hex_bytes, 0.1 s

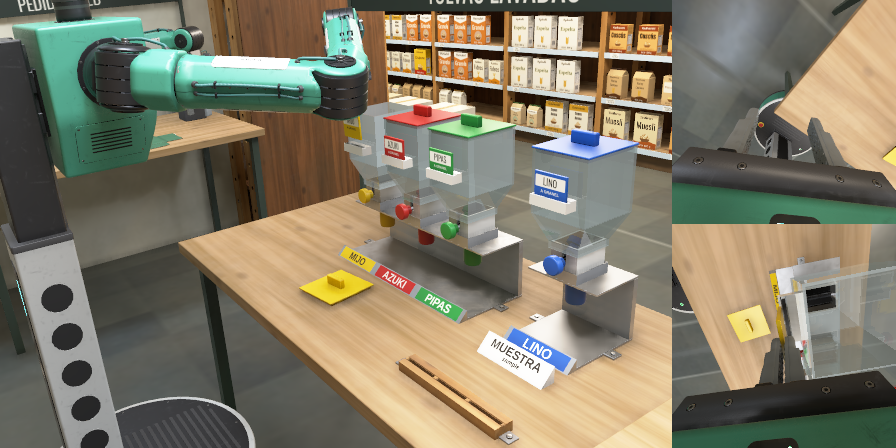R 10 316 1544, 4 100 3, 84 -5 54, 4. L -438 350 1922, 0 100 1, 86 1 -50, 60. Base. Camera 710, -3 36 93, 100 8 0

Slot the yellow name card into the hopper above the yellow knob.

80F81B8138077F4800FFF800800800800800800751800800800
